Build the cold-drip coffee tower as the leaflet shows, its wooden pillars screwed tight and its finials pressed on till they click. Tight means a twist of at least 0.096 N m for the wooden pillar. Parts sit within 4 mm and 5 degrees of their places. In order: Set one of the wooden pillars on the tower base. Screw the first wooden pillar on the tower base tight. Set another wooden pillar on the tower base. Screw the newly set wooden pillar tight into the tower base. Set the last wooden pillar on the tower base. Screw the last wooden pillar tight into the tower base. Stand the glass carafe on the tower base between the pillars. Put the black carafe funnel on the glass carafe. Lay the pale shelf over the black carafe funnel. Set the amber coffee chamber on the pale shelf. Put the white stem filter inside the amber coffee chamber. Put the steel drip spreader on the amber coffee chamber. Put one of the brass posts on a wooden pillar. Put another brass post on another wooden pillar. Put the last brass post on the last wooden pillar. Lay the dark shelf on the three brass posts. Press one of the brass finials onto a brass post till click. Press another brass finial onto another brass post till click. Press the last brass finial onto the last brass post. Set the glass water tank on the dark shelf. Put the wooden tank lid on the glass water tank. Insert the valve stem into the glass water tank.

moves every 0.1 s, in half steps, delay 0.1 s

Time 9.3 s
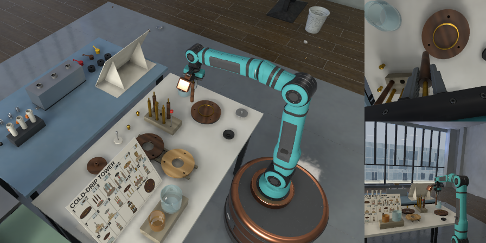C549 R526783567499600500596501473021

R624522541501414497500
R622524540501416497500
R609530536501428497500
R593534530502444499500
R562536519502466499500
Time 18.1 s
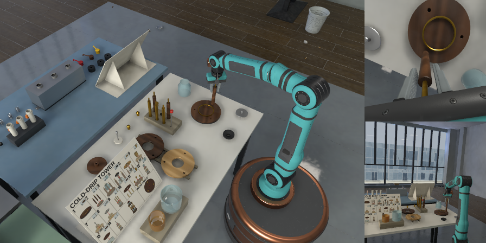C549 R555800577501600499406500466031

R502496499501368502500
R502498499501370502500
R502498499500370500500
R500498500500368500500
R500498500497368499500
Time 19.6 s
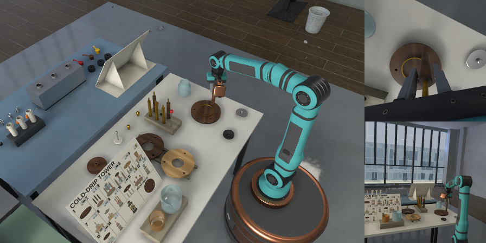C549 R555800577500600500597500524022

R500498500500596500500
R502498499500626500500
R502498499500632500500
R502498499500632500500
R501498497500632500500
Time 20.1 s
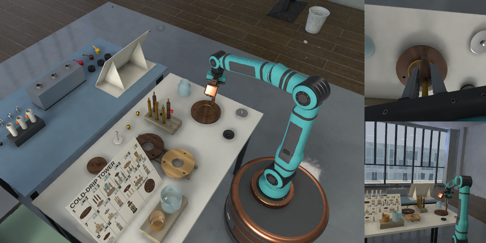C549 R555800577500600500589500454021

R501498497500632500500
R501498497500632500500
R502498499501632502500
R502498499501632502500
R502498499501632502500
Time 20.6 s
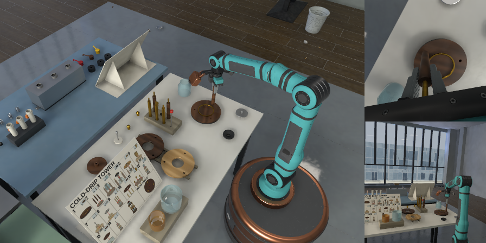C549 R555800577500600500508500400021

R501498497500632500500
R501498497500632500500
R501498497501632502500
R501498497501632502500
R501498497500632500500
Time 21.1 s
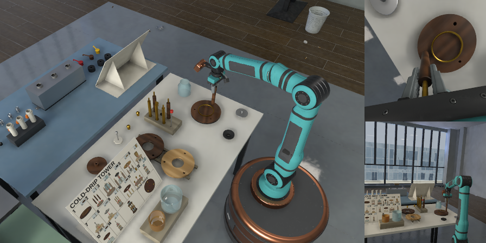C549 R555800577500600499419500441021

R501498497500632500500
R501498497500630500500
R499498498500630500500
R499498498500632500500
R499498498500632500500
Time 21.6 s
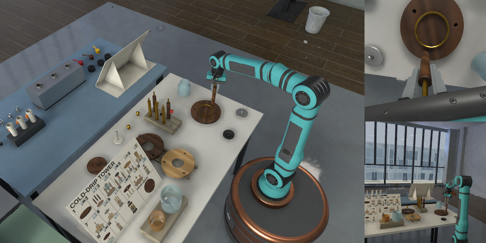C549 R555800577500600499407500537021

R501498497500632500500
R501498497500632500500
R499498498500632500500
R499498498500632500500
R499498498500632500500
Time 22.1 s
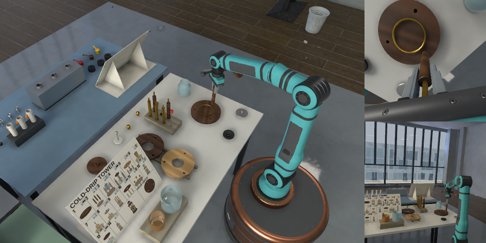C549 R555800577500600500483500599021

R499498498500630500500
R499498498500598500500
R499498498500554500500
R500498500500518500500
hold
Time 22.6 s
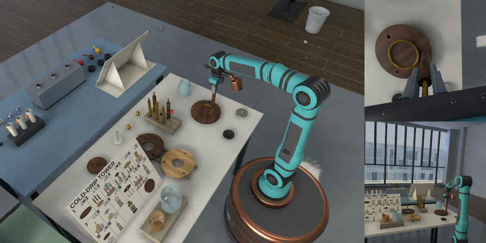C549 R555800577500600500554500584021

hold
R499498498500454500510
R499498498500410500500
R501498497500374500500
R502496499500368500500
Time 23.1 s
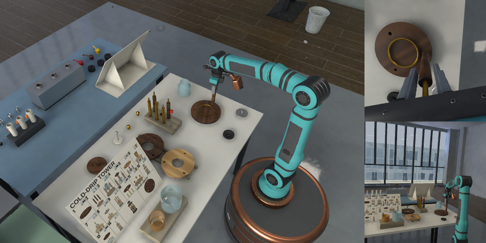C549 R554801577500600500526500597031

R502496499502368499500
R502498499502368499500
R501498497502368499500
R501498497500368500500
R501496497501368502500
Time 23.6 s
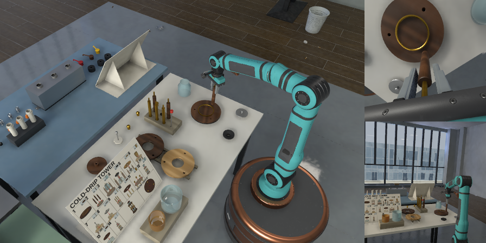C549 R555800577500600500431501572031

R502498499501368502500
R502498499501368502500
R502498499500368500500
R501498497500368500500
R501496497500368500500
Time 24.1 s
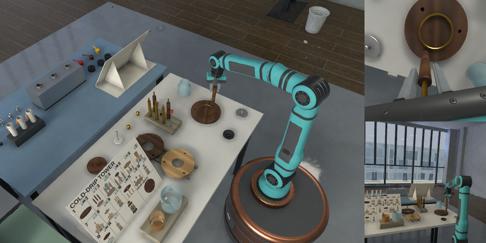C549 R555800577500600500402500479031

R501498497501370502500
R502498499501370502500
R502498499500368500500
R502496499500368500500
R502498499498368501500
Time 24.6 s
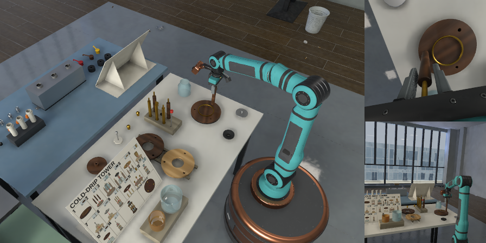C549 R555800577501600500466501406031

R502498499498368501500
R502498499500368500500
R499498498500368500500
R501498497500370500500
R502498499499370498500
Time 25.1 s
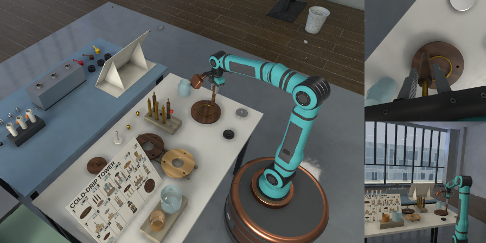C549 R555800577500600501562501422031

R502496499499368498500
R500496500499368498500
R499498498500368500500
R501498497500384500479
R501498497500458500500
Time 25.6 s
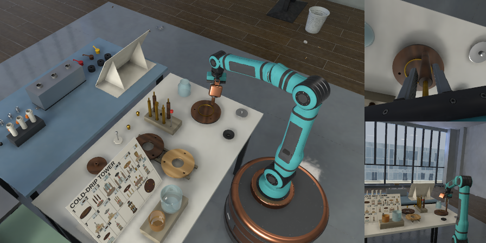C549 R555800577500600500599500511030

R502498499500544500500
R502498499499608498500
R502498499500630500500
R501498497500634500500
R501498497500632500500
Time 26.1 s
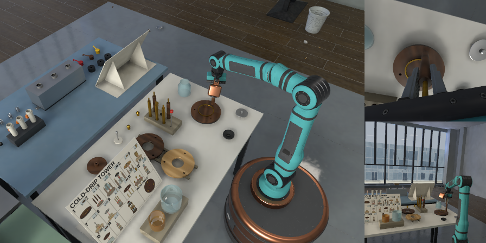C549 R555800577500600500594500467021

R501498497500632500500
R501498497500632500500
R501498497500632500500
R501498497500632500500
R501498497500632500500
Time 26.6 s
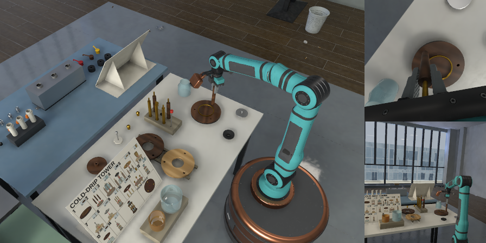C549 R555800577500600500521500402021

R501498497500632500500
R501498497500632500500
R501498497500632500500
R501498497500630500500
R501498497500630500500
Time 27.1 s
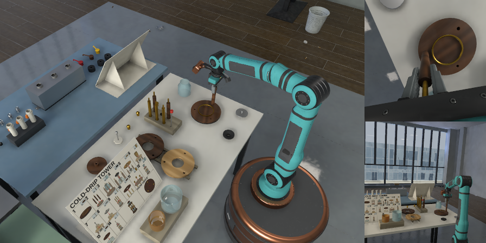C549 R555801577500600500428500430021

R501498497500632500500
R499498498500632500500
R499498498500632500500
R499498498500632500500
R501498497500632500500
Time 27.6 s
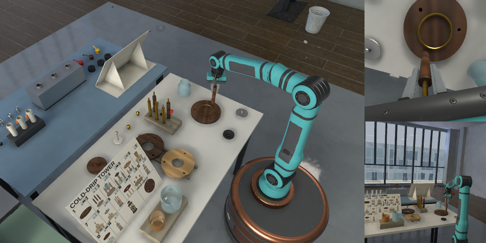C549 R555801577500600500403500524021

R502498499500632500500
R502498499500632500500
R500498500500632500500
R499498498500632500500
R499498498500632500500
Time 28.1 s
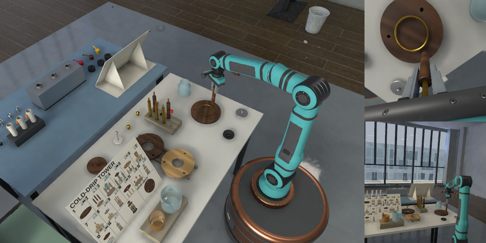C549 R555801577500600500470500595021

R501498497500632500500
R502498499500624500500
R502498499500586500500
hold
R501498497500512500500
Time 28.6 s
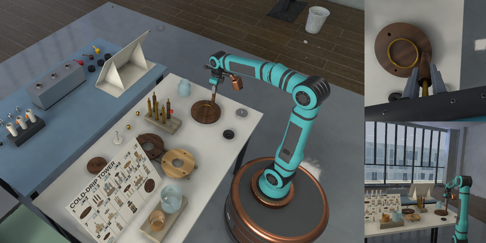C549 R555801577500600500553500585021

hold
hold
R502498499500454500510
R502498499500410500500
R502498499500376500500
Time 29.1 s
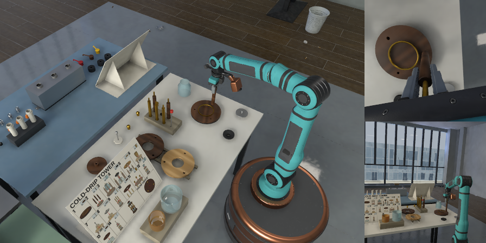C549 R555801577500600500543500590031

R499496498500368500500
R499496498500368500500
R501498497502368499500
R502498499502368499500
R501498497503368501500
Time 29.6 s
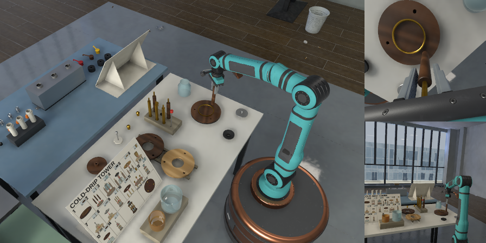C549 R555801577500600499447501585031

R501498497500368500500
R501498497500368500500
R502498499500368500500
R502496499501368502500
R502496499501368502500
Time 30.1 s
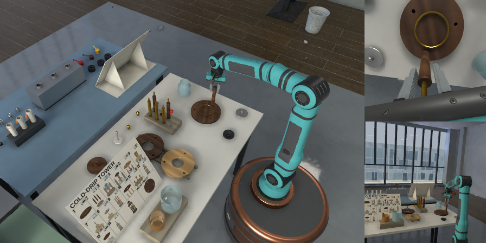C549 R555801577501600500400501500031

R502496499501368502500
R502498499500368500500
R501498497500370500500
R501498497500370500500
R501498497498368501500
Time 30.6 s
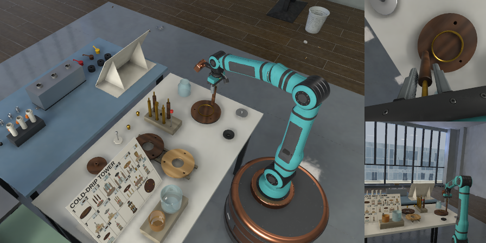C549 R555801577501600500448501415031

R502498499498368501500
R502498499498368501500
R502498499500368500500
R502498499500368500500
R502498499500368500500
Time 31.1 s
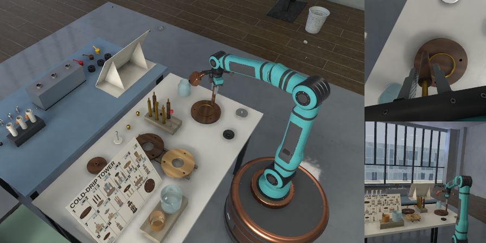C549 R555801577500600500545500411031

R500498500499370498500
R499498498499370498500
R499498498499368498500
R501498497500368500500
R502496499500382500479
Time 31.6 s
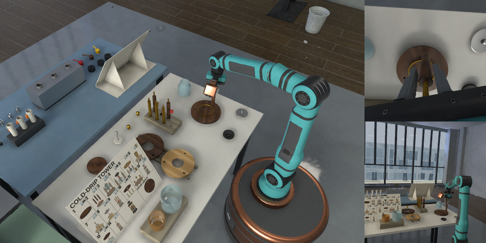C549 R555801577500600500600500491031

R502496499500458500500
R502498499500544500500
R502498499500608500500
R502498499500630500500
R502498499500634500500
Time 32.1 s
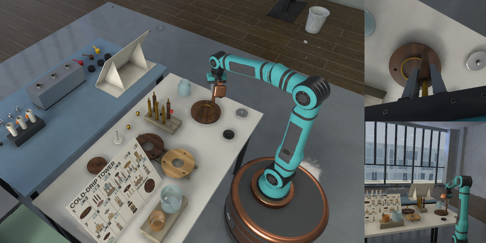C549 R555801577500600500599500488021

R501498497500634500500
R501498497500632500500
R501498497500632500500
R502498499500632500500
R502498499500632500500
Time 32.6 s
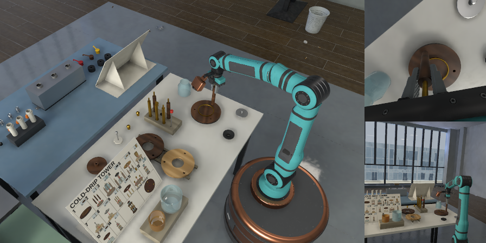C549 R555801577500600500541500409021

R502498499500632500500
R501498497500632500500
R501498497500632500500
R501498497500632500500
R501498497500632500500
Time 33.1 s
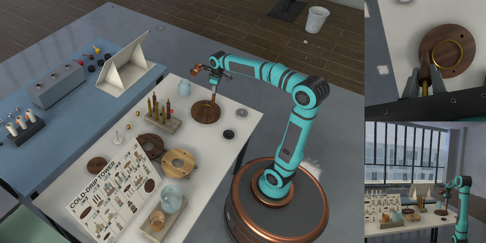C549 R555801577500600500444500417021

R501498497500632500500
R501498497500630500500
R501498497500630500500
R501498497500632500500
R501498497500632500500
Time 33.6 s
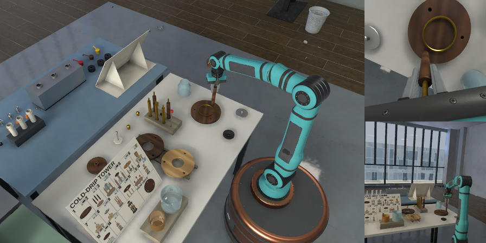C549 R555801577500600500400500504021

R501498497500632500500
R499498498500632500500
R499498498500632500500
R499498498500632500500
R501498497500632500500
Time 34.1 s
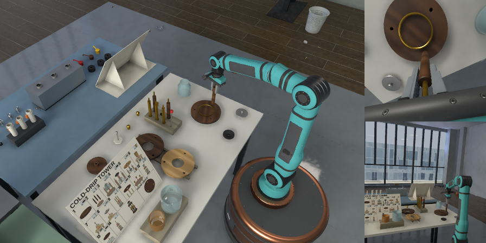C549 R555801577500600500451500587021

R501498497500632500500
R499498498500632500500
R500498500500624500500
R500498500500586500500
R501498497500542500500
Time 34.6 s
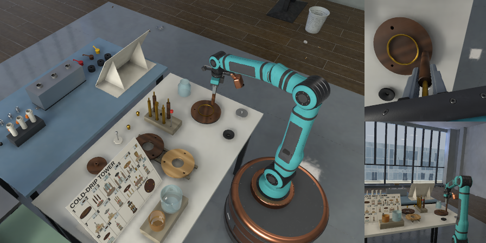C549 R555801577500600500546500589021

R501498497500512500500
hold
hold
R499498498500456500510
R499498498500412500500
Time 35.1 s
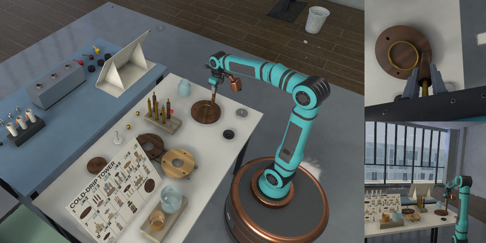C549 R555801577500600500555500584021

R502498499500380500500
R502496499500374500500
R502496499500374500500
R501496497502374499500
R501498497502374499500
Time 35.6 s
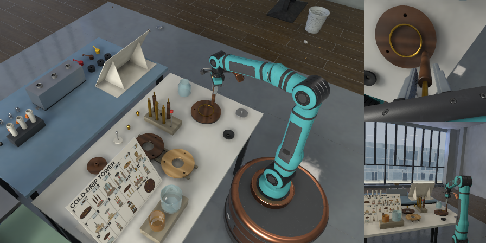C549 R555801577500600499469501595031

R501498497500374500500
R502498499500374500500
R502498499501374502500
R502498499501374502500
R501496497501374502500
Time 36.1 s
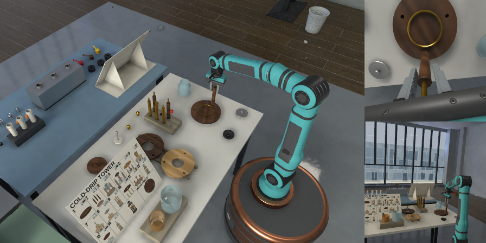C549 R555801577500600499404500528031

R502498499500374500500
R502498499500374500500
R502498499500374500500
R501498497501374502500
R501496497499374503500
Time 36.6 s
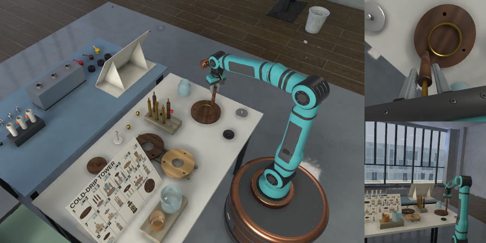C549 R555801577501600500423501436031

R501496497498374501500
R502498499500374500500
R502498499500374500500
R502498499500374500500
R502498499500388500479
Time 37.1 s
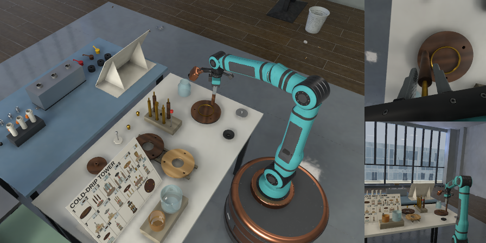C549 R555801577500600500509500400031

R500498500500458500500
R501498497498538501500
R501498497498596501500
R501498497500616500500
R501498497500618500500
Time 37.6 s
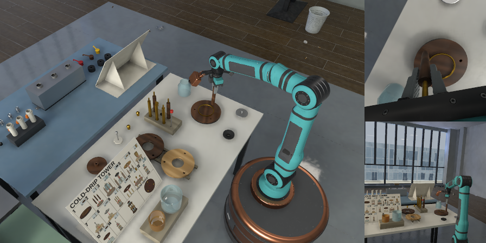C549 R555801577500600500509500400021

R501498497500618500500
R501498497500618500500
R501498497500618500500
R501498497500618500500
R501498497500618500500
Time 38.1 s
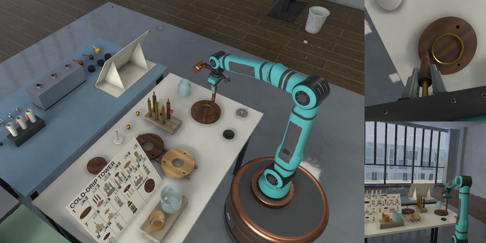C549 R555801577500600500427500432021

R501498497500618500500
R501498497500616500500
R501498497500616500500
R499498498500616500500
R499498498500618500500
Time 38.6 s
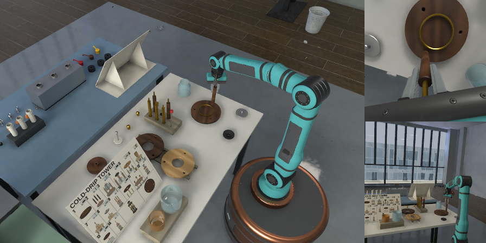C549 R555801577500600500401500515021

R499498498500616500500
R501498497500600500500
R501498497500582500500
R502498499500558500500
R502498499500542500500
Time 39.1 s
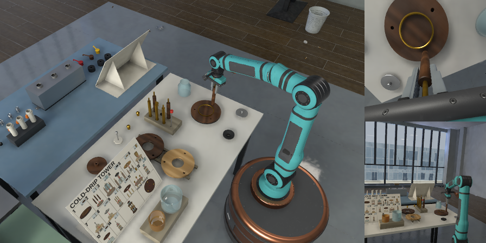C549 R555801577500600500440500580021

hold
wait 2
R499498498500502500500
hold
hold
R501498497500502500515
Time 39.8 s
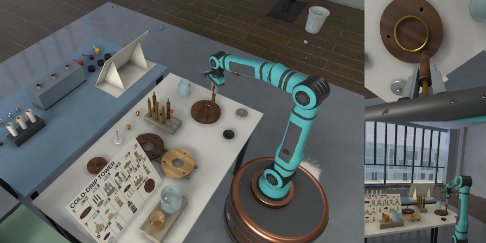C549 R555801577500600500451500587021

hold
hold
hold
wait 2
R502470499
R502440499
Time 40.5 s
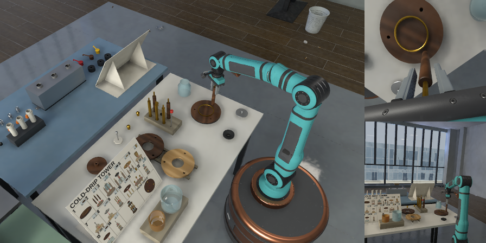C549 R555800577500600499452500588036

R502402499
R501380497500494500500
R495366496500478500500
R490362492500454500500
R478366488500426500500
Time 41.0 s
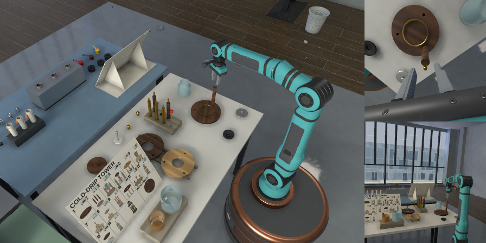C549 R554775577500600500442500582036

R466368481500404500500
R446378473500392500500
R431390464500388500500
R413408454500388500500
R398426447500388500500
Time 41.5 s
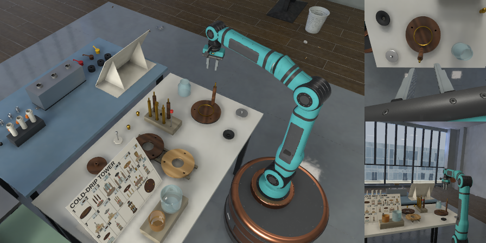C549 R542750571501600500402501517036

R388448442498386501500
R380466440498386501500
R379484438498386501500
R376496438498388501500
R377512437498388501500
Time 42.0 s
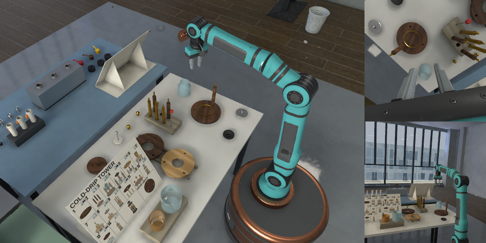C549 R517742558501600500423501436036

R379526438498388501500
R385548441498388501500
R396568446498388501500
R413592454498388501500
R431608464498390501500
